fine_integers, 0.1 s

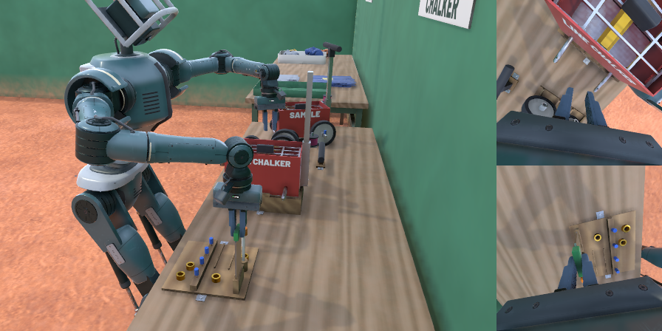R 484 -345 911, 0 0 -100, -100 -8 0, 11. L 422 325 972, 5 -9 -100, -87 -50 0, 24. Base. Camera 734 -1207 1459, -23 89 -38, 97 25 0
48433,-34480,91146,-23064,21328,31,1134,42245,32538,97154,26718,-15505,1306,2393,0,0,0

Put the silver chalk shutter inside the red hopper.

48470,-34393,94058,-23065,21323,26,0,42241,32560,97141,26718,-15506,1312,2393,-2,0,0
